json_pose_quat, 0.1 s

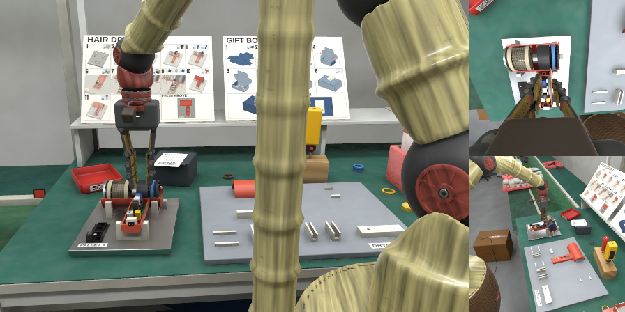R 485 515 122, 0 1 -100, 17 -99 -1, 23. Base. Camera -377 196 475, 94 11 -32, 12 -99 1
{"arm": {"position": [0.485, 0.515, 0.122], "rotation": [0.003, -0.996, -0.085, 0.000], "gripper": 0.023}, "base": [0.000, 0.000, 0.000]}

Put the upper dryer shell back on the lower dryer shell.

{"arm": {"position": [0.499, 0.486, 0.135], "rotation": [0.002, -0.996, -0.085, 0.001], "gripper": 0.055}}
